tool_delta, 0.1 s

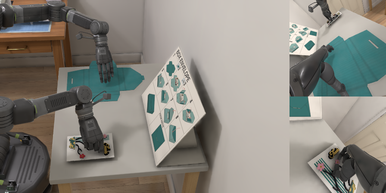R -144 1028 900, 0 100 0, 47 0 -88, 7, tips 17 30 106, 18 62 108, 6 43 66, -9 40 59, -21 40 53. L -172 1021 1378, 2 100 -2, -22 2 98, 96, tips 15 36 106, 21 -130 107, 4 -130 108, -13 -131 105, -31 -124 85. Base. Camera 1042, 3 64 76, 100 -4 0

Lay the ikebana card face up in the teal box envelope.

R500500501500500500493t500505497i501492497m500501497r499501497l500501497 L500500500t500500500i500500500m500500499r500500500l500499498 B500500500
